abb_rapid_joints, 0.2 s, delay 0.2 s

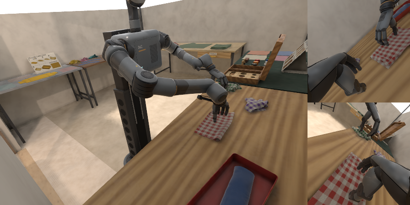R joints 64 32 -78 85 92 -43 -34, 539 66 851, 0 0 -100, 1 100 0, 70, tips 17 4 123, 27 90 125, 6 90 125, -16 90 121. L joints -24 66 -8 132 31 -41 32, 458 312 913, 13 -4 -99, -96 24 -14, 40, tips 16 -18 123, 26 -75 125, 6 -75 124, -15 -75 121. Torso joints 706. Base. Camera 749 -716 1379, -58 66 -47, 78 61 -11
T_ROB_R: MoveAbsJ [63.5,32.1,-78.4,85.1,91.6,-43.1,-34.1], vmax, fine, tool0;
T_ROB_R: g_MoveTo 69.6;
T_ROB_R: Set_thumb [16.7,3.7,123.4];
T_ROB_R: Set_index [27.5,89.7,124.8];
T_ROB_R: Set_middle [5.6,89.8,124.6];
T_ROB_R: Set_ring [-16.5,90.2,121.3];
T_ROB_L: MoveAbsJ [-23.9,65.7,-8.3,131.7,31.0,-40.5,31.5], vmax, fine, tool0;
T_ROB_L: g_MoveTo 40.1;
T_ROB_L: Set_thumb [16.5,-18.4,123.2];
T_ROB_L: Set_index [26.1,-74.8,124.7];
T_ROB_L: Set_middle [5.6,-75.2,124.4];
T_ROB_L: Set_ring [-15.1,-75.1,121.1];
Set_torso [706.1];
Set_base [0.0,0.0,0.0];

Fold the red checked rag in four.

T_ROB_R: MoveAbsJ [62.4,29.6,-80.4,81.2,91.4,-40.9,-36.4], vmax, fine, tool0;
T_ROB_R: g_MoveTo 70.3;
T_ROB_R: Set_thumb [16.9,3.0,123.3];
T_ROB_R: Set_index [27.1,89.9,124.8];
T_ROB_R: Set_middle [5.6,90.0,124.6];
T_ROB_R: Set_ring [-16.1,90.4,121.3];
T_ROB_L: MoveAbsJ [-23.9,65.8,-8.3,131.8,31.0,-40.6,31.5], vmax, fine, tool0;
T_ROB_L: g_MoveTo 40.2;
T_ROB_L: Set_thumb [16.5,-18.2,123.2];
T_ROB_L: Set_index [26.5,-74.9,124.7];
T_ROB_L: Set_middle [5.6,-75.3,124.4];
T_ROB_L: Set_ring [-15.6,-75.1,121.0];
